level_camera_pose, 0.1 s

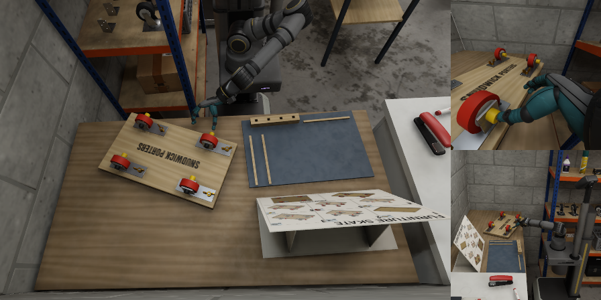R -123 821 515, -21 74 -63, -96 -2 29, 70, tips 32 -2 103, 20 81 106, 5 80 105. Base. Camera 890, -5 90 44, 100 5 0
R469705379479574437404498529070t500500500i500500500m500500500 B500500500

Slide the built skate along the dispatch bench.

R460708386480579442405499532080t487490500i500508499m500510500
